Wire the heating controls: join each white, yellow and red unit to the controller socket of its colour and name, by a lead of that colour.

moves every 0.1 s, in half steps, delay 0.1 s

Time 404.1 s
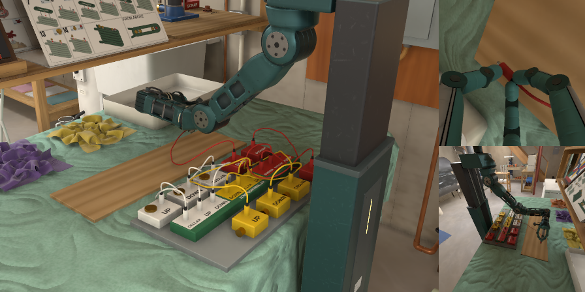C525 R478671663541580544444560442012t500477653i509505649m492505650e496630586

R500498500
R500490500e498486501
R500478500e498474501
R500466500e498462501
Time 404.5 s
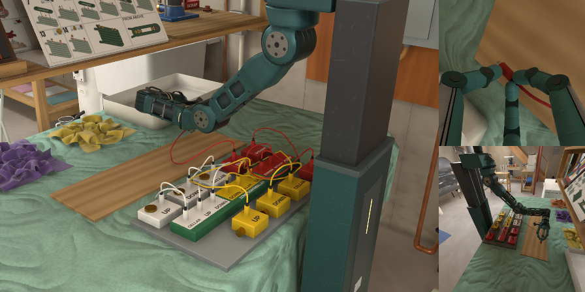C525 R478668663541580544445560442012t500477653i509505649m492505650e496627586

R500456500e498458501
R500446500e500454500
R500442500e500454500
R502448499e500454500
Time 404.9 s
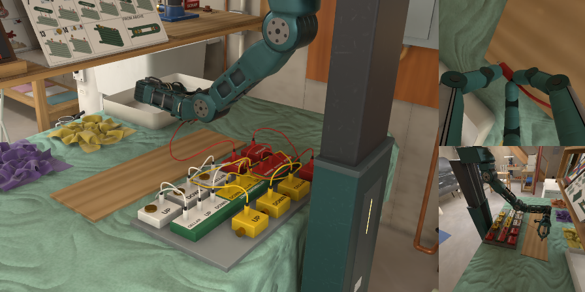C525 R478659663541580544445560442012t500477653i509505649m492505650e496618586

R502452499e500454500
R500454500e498454501
R500454500e498454501
R500456500e498454501
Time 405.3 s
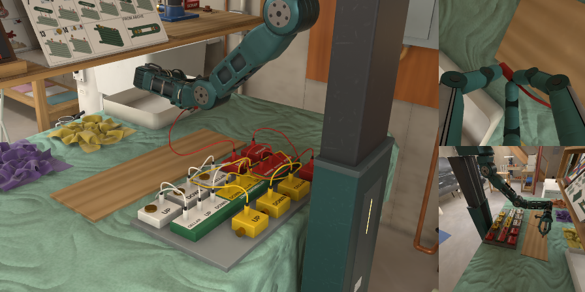C525 R478649663541580544444560442012t500477653i509505649m492505650e496609586

R499456498e498454501
R499458498e498454501
R500456500e498454501
R500454500e500454500
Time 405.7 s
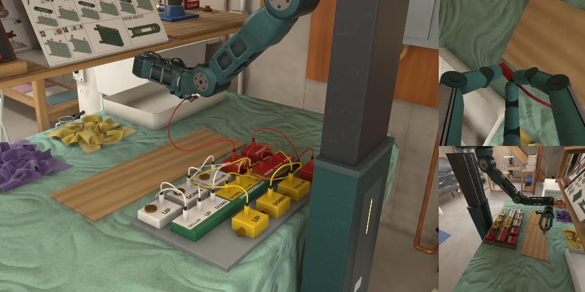C525 R478640662541580544445560442012t500477653i509505649m492505650e496599586

R500454500e500454500
R500454500e500454500
R502458499e498454501
R500464500e498452501
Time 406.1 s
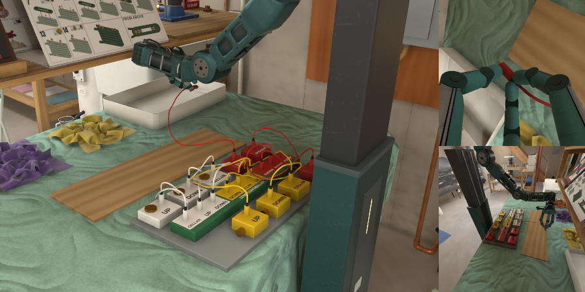C525 R478630663541580544445560442012t500477653i509505649m492505650e496589586

R500474500e498462501
R500486500
hold
hold
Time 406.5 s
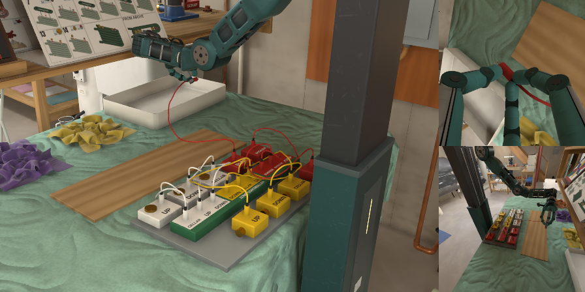C525 R478626662541580544445560442012t500477653i509505649m492505650e496585586

hold
hold
R520494489504504518500
R539490479509508534500
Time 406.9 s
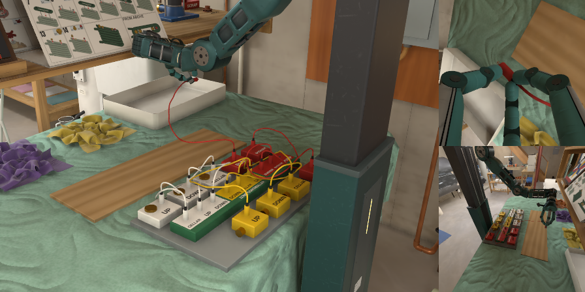C525 R479625662538581544442558443012t500477653i509505649m492505650e498587585

R560490470510508545500
R571490464509506547500
R585492456506504549500
R597492449501504550500
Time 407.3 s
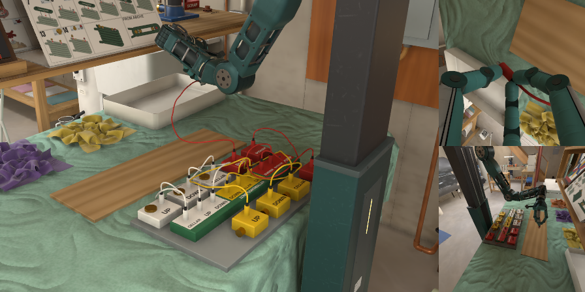C525 R492624654511587548423538449012t500477653i509505649m492505650e517601574

R608494443497506548500
R615498439495508545500
R618502437489510541500
R618508437487514538500
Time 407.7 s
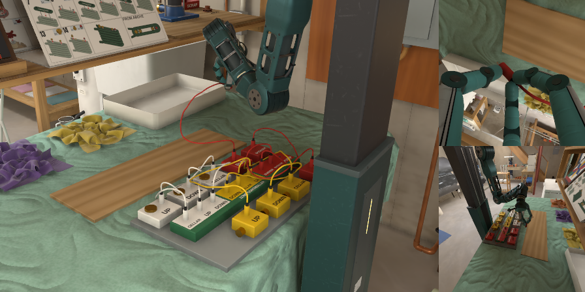C525 R518624640481588543412504453012t500477653i509505649m492505650e537608558

R614518438485522535500
R610532439480528533500
R601550443475530535500
R590566449470532536500
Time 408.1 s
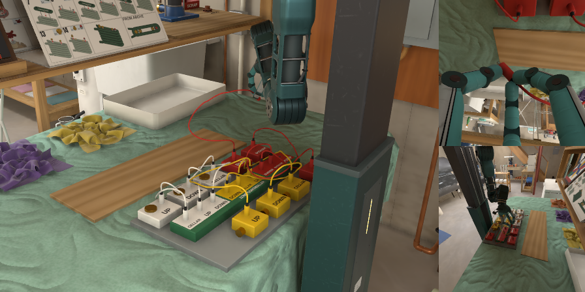C525 R539632627465587535407474473012t500477653i509505649m492505650e543608544

R575580459469532538500
R562586466469530538500
R550586473468528540500
R543586476471528544500
